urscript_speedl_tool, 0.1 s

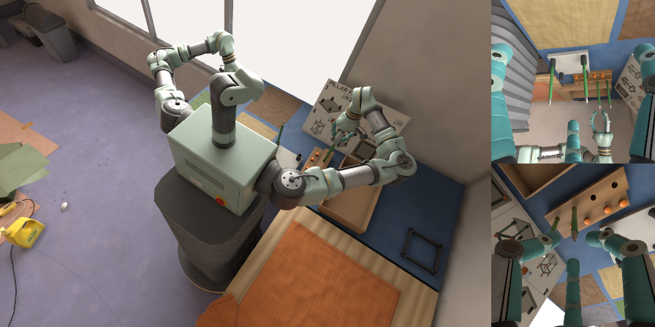R 472 853 683, 1 100 0, -100 1 5, 36, tips 0 -26 147, 23 13 147, -23 13 147. L 39 834 914, 38 84 -39, 33 27 91, 142, tips 0 82 147, 71 -41 147, -71 -41 147. Base. Camera 1875, 6 85 53, 100 -7 0

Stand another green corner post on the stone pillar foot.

speedl(in_tool([0.004, 0.003, 0.073, -0.02, -0.03, 0.00]), a=5) # right
rq_move(190) # right
set_thumb([0.000, 0.000, 0.000]) # right
set_index([0.000, 0.000, 0.000]) # right
set_middle([0.000, 0.000, 0.000]) # right
speedl(in_tool([0.000, 0.000, 0.000, 0.00, 0.00, 0.00]), a=5) # left
rq_move(0) # left
set_thumb([0.000, 0.000, 0.000]) # left
set_index([0.000, 0.000, 0.000]) # left
set_middle([0.000, 0.000, 0.000]) # left
set_base([0.000, 0.000, 0.00])
